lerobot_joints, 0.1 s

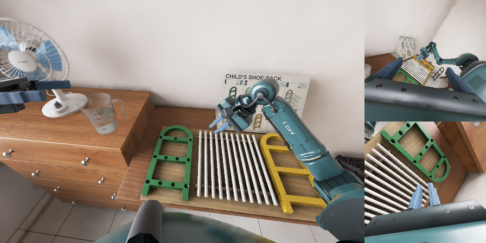R joints 29 40 -16 114 -114 95 -92, 467 -208 199, 28 43 -86, 70 52 49, 17. L joints 37 39 1 93 -57 89 -33, 463 224 409, 6 -100 -7, -95 -8 29, 110. Torso joints 487. Base. Camera 111 -16 582, 73 -14 -67, -19 -98 0
{"right_j1.pos": 29.3, "right_j2.pos": 39.7, "right_j3.pos": -16.1, "right_j4.pos": 113.6, "right_j5.pos": -114.1, "right_j6.pos": 95.2, "right_j7.pos": -91.8, "right_grip.pos": 15, "left_j1.pos": 37.0, "left_j2.pos": 38.6, "left_j3.pos": 1.5, "left_j4.pos": 93.1, "left_j5.pos": -56.6, "left_j6.pos": 89.3, "left_j7.pos": -32.7, "left_grip.pos": 100, "t1.pos": 487.4, "forward.pos": 0.0, "left.pos": 0.0, "turn_left.pos": 0.0}

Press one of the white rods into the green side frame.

{"right_j1.pos": 34.2, "right_j2.pos": 37.0, "right_j3.pos": -26.9, "right_j4.pos": 108.3, "right_j5.pos": -124.5, "right_j6.pos": 94.0, "right_j7.pos": -99.1, "right_grip.pos": 15, "left_j1.pos": 37.1, "left_j2.pos": 38.6, "left_j3.pos": 1.5, "left_j4.pos": 93.1, "left_j5.pos": -56.5, "left_j6.pos": 89.3, "left_j7.pos": -32.6, "left_grip.pos": 100, "t1.pos": 487.0, "forward.pos": 0.0, "left.pos": 0.0, "turn_left.pos": 0.0}
